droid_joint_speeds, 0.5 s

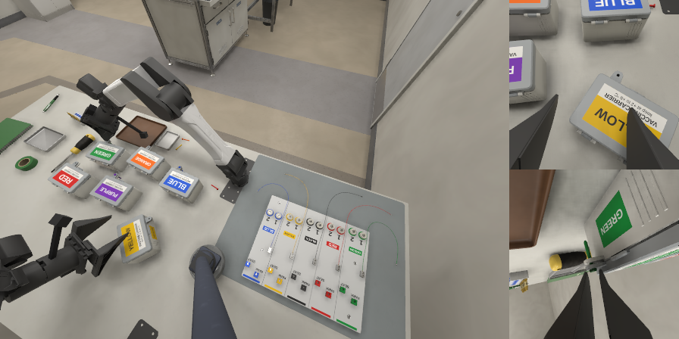R joints 3 35 83 16 58 -20, 603 -189 74, 58 57 -58, -64 76 11, 12. L joints 26 -5 132 32 50 111, 270 37 108, -4 -70 -71, -98 18 -12, 75. Camera -130 -58 627, 22 -43 -88, -89 -46 0

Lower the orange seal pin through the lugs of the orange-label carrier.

[-0.03, -0.10, 0.08, 0.04, 0.02, 0.00, 0.84, 0.00, 0.00, 0.00, 0.00, 0.00, 0.00, 0.00]
